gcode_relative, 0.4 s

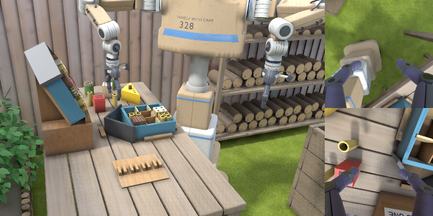R 300 -357 119, 0 1 -100, 67 75 1, 80, tips 0 -49 146, 0 48 147. L 299 331 190, 0 -1 -100, 99 -15 0, 68, tips 0 42 146, 0 -42 146. Base. Camera 1557 205 715, -87 -22 -44, -26 96 4

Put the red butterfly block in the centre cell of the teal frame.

T1 G91 G1 X-25.6 Y-75.5 Z-9.8 A-0.3 B0.1 C-9.0 S79.9
T2 G91 G1 X-0.3 Y-0.7 Z0.3 A0.0 B0.0 C0.0 S68.2
